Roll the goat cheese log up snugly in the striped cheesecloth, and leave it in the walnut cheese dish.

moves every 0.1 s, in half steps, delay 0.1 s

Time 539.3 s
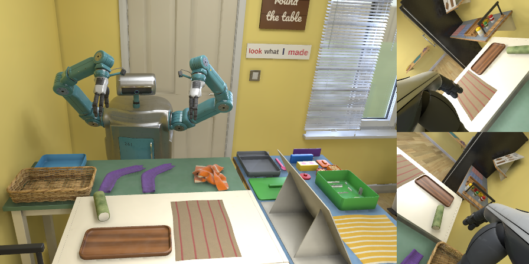C522 R402612579500600500496500400096t515488623i521606624m504606625e344598628 L500612581500600500504500600096t515512623i521394624m504394625e539615639

hold
R500496502 L500496502
R500484504e502494496 L500484504e497498486
R500468504e504482496 L500468504498500500500e496490478
R500456504498500500500e506470498 L500456504e491476479
R502448504e510464503 L500448504e487466483
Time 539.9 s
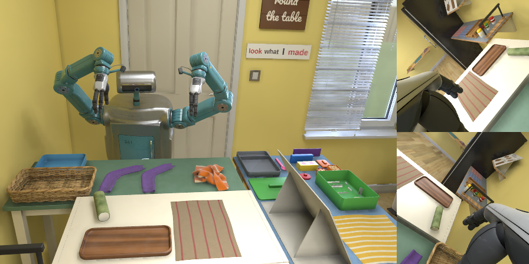C522 R402605579500600499496499400096t515488623i521606624m504606625e345595628 L500605582500600499504501600096t515512623i521394624m504394625e538612636

R500444502e514460507 L500444502e483460485
R500450500e511460509 L500450500e487462491
R500456500e507462509 L500456500e490464495
R500458500e508462507 L500458500e492462499
R500458500e507462509 L500458498e494462502
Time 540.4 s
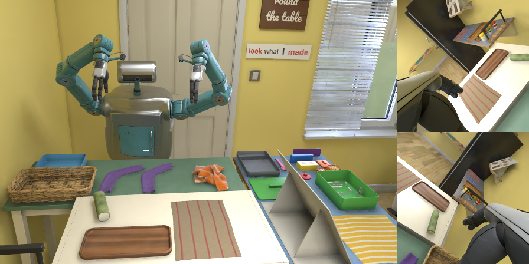C522 R402592580500600499496499400096t515488623i521606624m504606625e347584630 L500592582500600499504501600096t515512623i521394624m504394625e535602634

R500460498e507462509 L500460498e494462504
R500460498e506464506 L500462498e494462504
R500460498e506462506 L500460498e494460504
R500460498e506462506 L500460498e494460504
R500462498e506462506 L500460498e494462504
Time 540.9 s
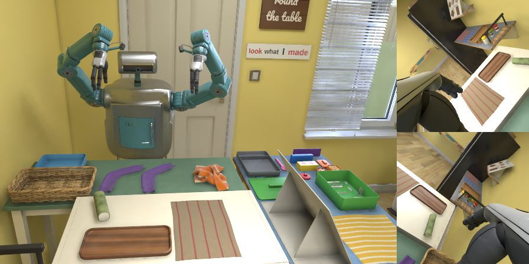C522 R402583580500600499496499400096t515488623i521606624m504606625e349576631 L501583582500600499504501600096t515512623i521394624m504394625e533594634

R500464496e506464506 L500464498e494462502
R500470496e504468502 L498470496e496466504
R500480496502500500500e500476500 L498482496502500500500e502474504
R500494496 Le502488502
hold
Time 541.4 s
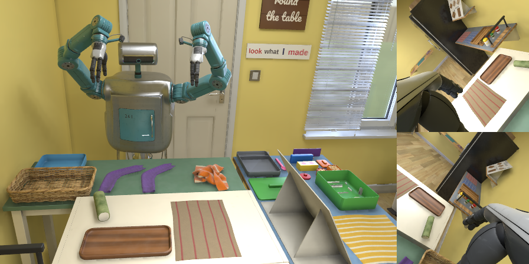C522 R402575579500600500496500400096t515488623i521606624m504606625e350568632 L500575581500600500503500600096t515512623i521394624m504394625e532585635

L500500498
hold
hold
hold
B501501503
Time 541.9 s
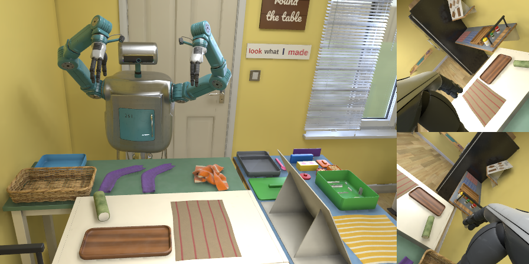C522 R402575579500600500496500400096t515488623i521606624m504606625e350568632 L500575581500600500503500600096t515512623i521394624m504394625e532585635

B504502511
B507505521
B510507531
B513510540
B515512548
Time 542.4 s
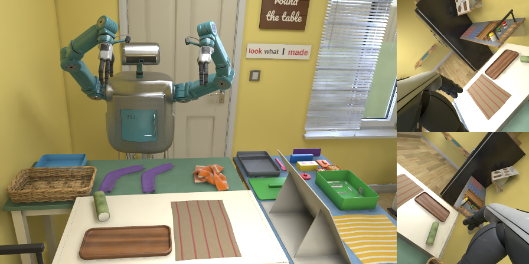C522 R414575574500600500504500400096t515488623i521606624m504606625e356568625 L511575584500600500496500600096t515512623i521394624m504394625e538584639

B517514555
B520515562
B522517568
B523518573
B524519577
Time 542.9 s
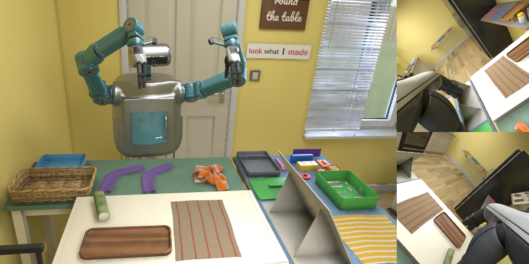C522 R451576564500600500526500404096t515488623i521606624m504606625e382568602 L544575596500600500473500596096t515512623i521394624m504394625e557585655

B524520579
B525520580
B525520580
B524520578
B523519575
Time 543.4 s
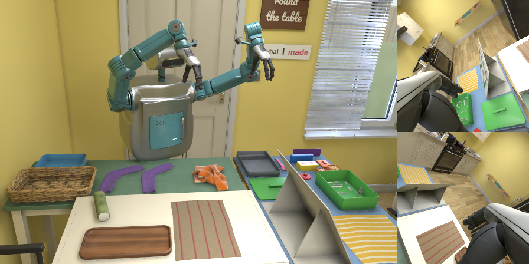C522 R502576566500600500554500416096t515488623i521606624m504606625e424568581 L581575624500600500446500584096t515512623i521394624m504394625e575585684

B522518572
B521516567
B519515560
B517513553
B515511546
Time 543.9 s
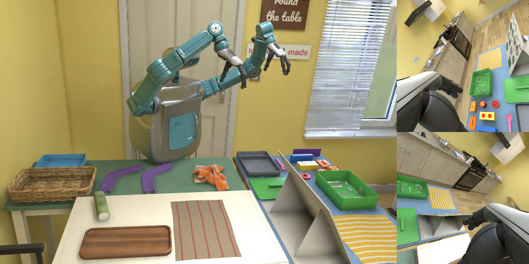C522 R543576579500600500573500432096t515488623i521606624m504606625e465568574 L605575655500600500426500568096t515512623i521394624m504394625e584585712

B512508537
B509506527
B506504518
B503502509
hold
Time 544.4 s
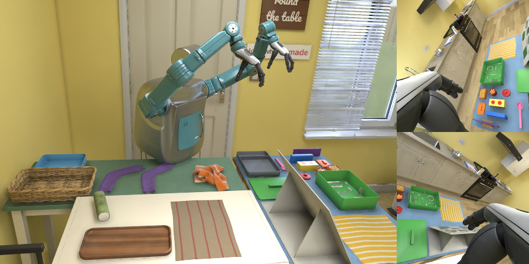C522 R560575588500600500581500441096t515488623i521606624m504606625e486568574 L613575670500600500419500559096t515512623i521394624m504394625e586584727

hold
hold
R500500500
hold
hold
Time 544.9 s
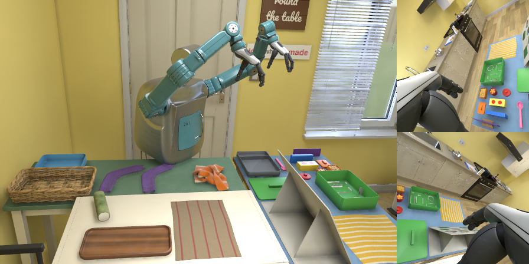C522 R560575588500600500581500441096t515488623i521606624m504606625e486568574 L613575670500600500419500559096t515512623i521394624m504394625e586584727

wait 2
R502502502502500500500
R506506506506498498500
R507510511510494499500
R511514517514492499500e499506492
R514518523518492497500e499506492
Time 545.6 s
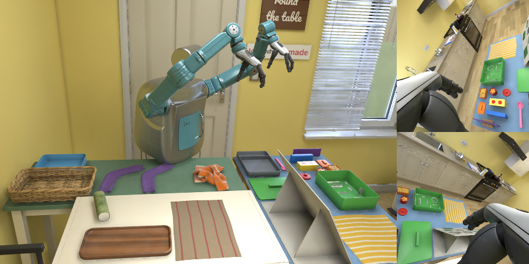C522 R561577589500600505582503443096t515488623i521606624m504606625e486569573 L613575670500600500419500559096t515512623i521394624m504394625e586584727

R516520529524490498500e501510490
R516522533530488496500e499514484
R517522539536488496500e497516482
R515520547542488495500e497516480
R514512555548488495500e497518480
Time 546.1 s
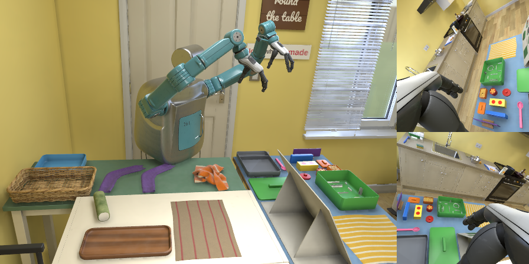C522 R565582599501595531588514454096t515488623i521606624m504606625e486571570 L613575670500600500419500559096t515512623i521394624m504394625e586584727

R512506559552488496500e497520480
R508496563556490496500e496522478
R504482564562492496500e492520477
R500466564569494495500e488516477
R498454560572498497500e486516477
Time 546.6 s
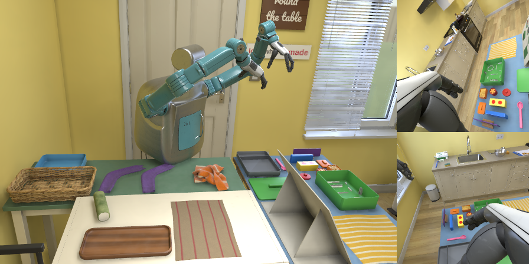C522 R567579619500564577592530475096t515488623i521606624m504606625e485577564 L613575670500600500419500559096t515512623i521394624m504394625e586585727

R497442550576500499500e484516477
R495428540580502501500e481512479
R498418524584508504500e479512479
R504414504586512510500e475514478
R509416481589516514500e477514478
